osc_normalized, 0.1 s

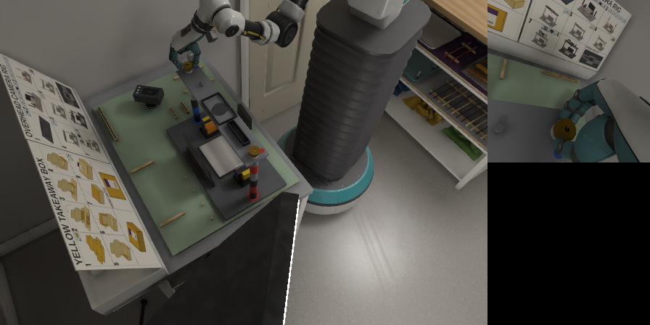R 583 -310 1110, 1 1 -100, 76 -65 0, 24, tips 15 28 124, 23 66 125, 6 67 125, -10 42 56, -22 42 51. Base. Camera 1110 427 1948, -38 -36 -85, -68 74 -1

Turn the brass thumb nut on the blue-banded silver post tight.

[0.003, 0.005, -0.001, 0.001, 0.000, -0.304, 0.81, 0.000, 0.000, 0.000, 0.000, 0.000, 0.000, 0.000, 0.000, 0.000, 0.000, 0.000, 0.000, 0.000, 0.000, 0.000, 0.000, 0.000, 0.000]
